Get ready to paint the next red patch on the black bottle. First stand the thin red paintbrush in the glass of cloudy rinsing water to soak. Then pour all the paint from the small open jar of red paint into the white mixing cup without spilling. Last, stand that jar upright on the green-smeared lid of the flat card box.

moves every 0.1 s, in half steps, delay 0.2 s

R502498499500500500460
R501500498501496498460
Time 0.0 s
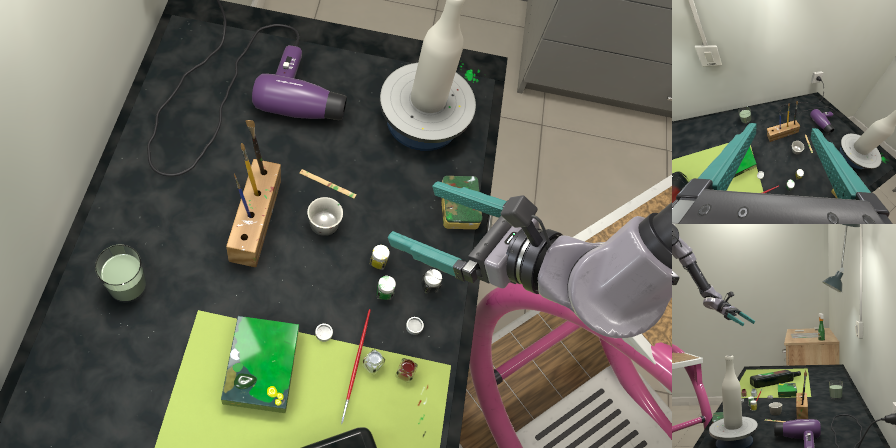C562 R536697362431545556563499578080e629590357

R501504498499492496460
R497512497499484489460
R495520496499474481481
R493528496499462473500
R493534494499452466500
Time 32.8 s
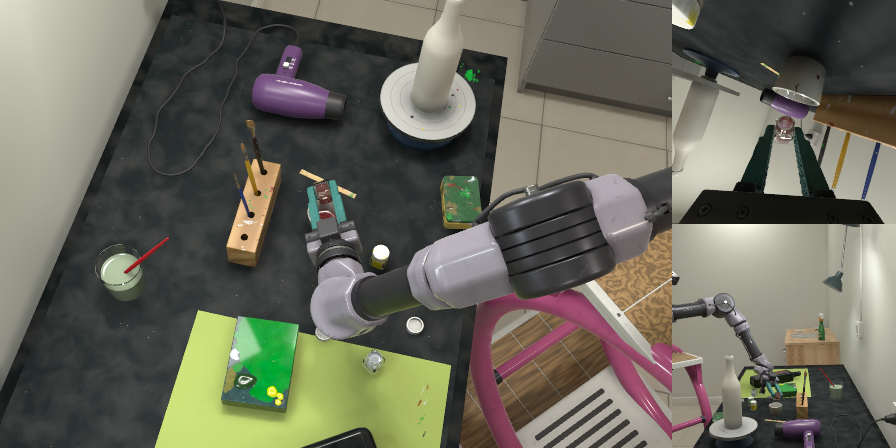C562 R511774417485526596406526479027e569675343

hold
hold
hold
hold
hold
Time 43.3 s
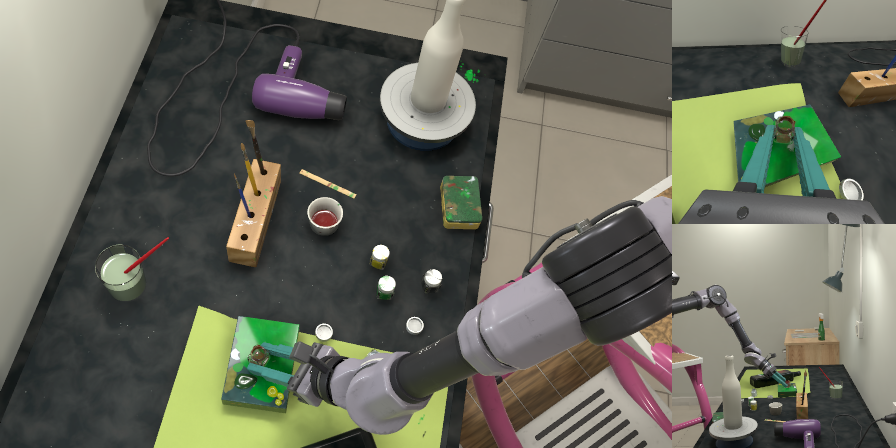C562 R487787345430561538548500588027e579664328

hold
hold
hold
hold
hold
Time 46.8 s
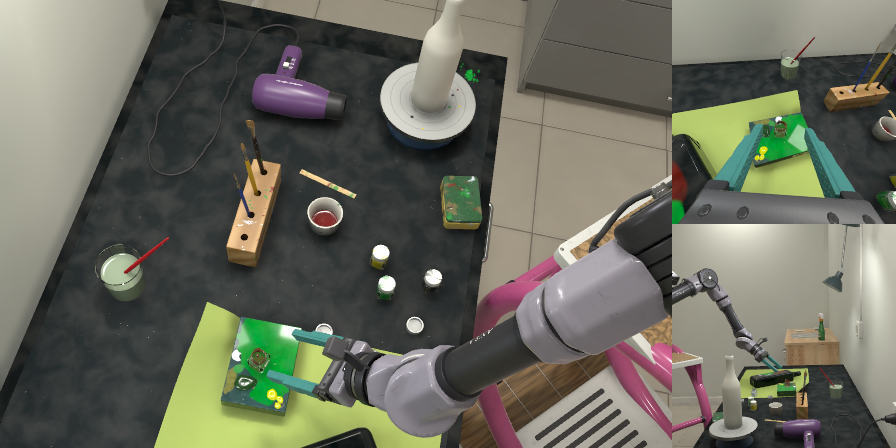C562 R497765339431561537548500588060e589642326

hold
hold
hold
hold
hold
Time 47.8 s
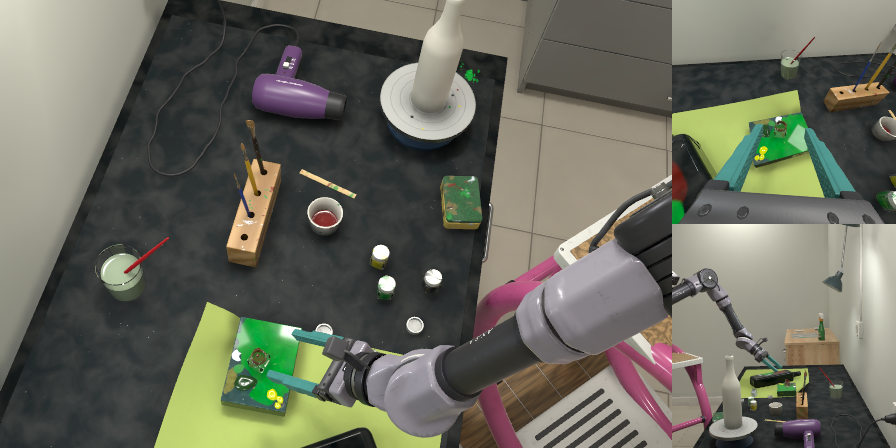C562 R497765339431561537548500588060e589642326

hold
hold
hold
hold
hold
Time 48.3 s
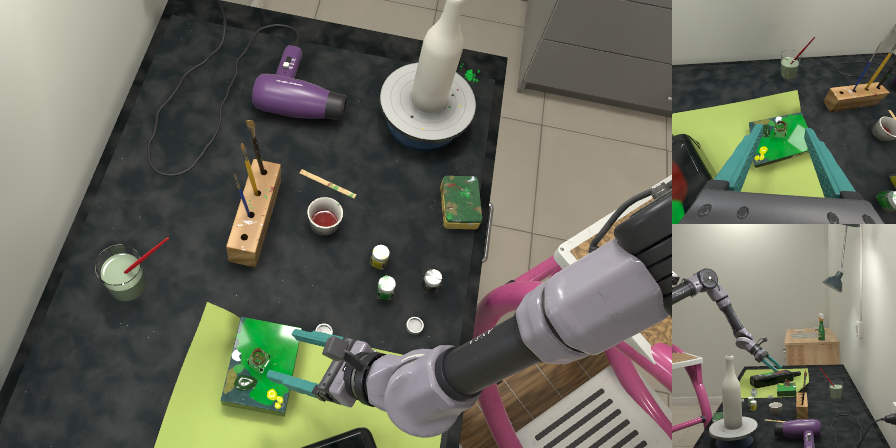C562 R497765339431561537548500588060e589642326

hold
hold
hold
hold
hold
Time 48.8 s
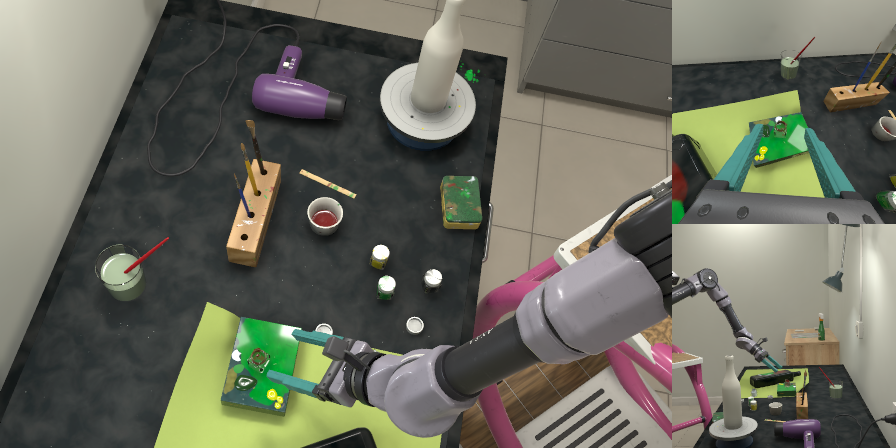C562 R497765339431561537548500588060e589642326

hold
hold
hold
hold
hold
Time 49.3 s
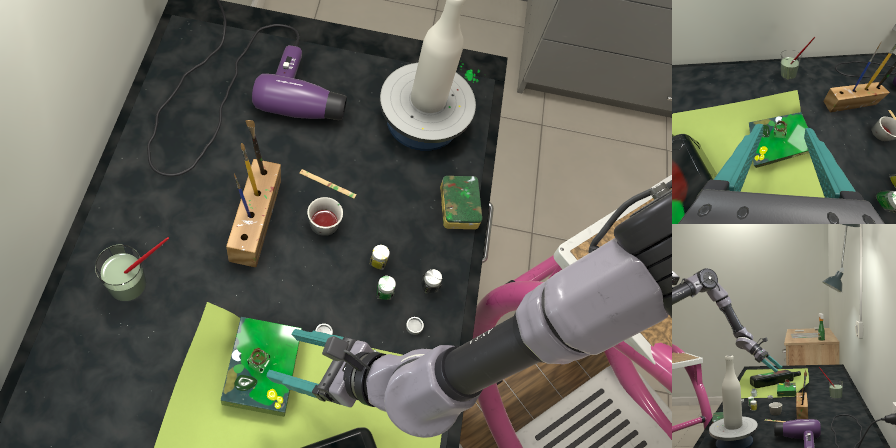C562 R497765339431561537548500588060e589642326

done
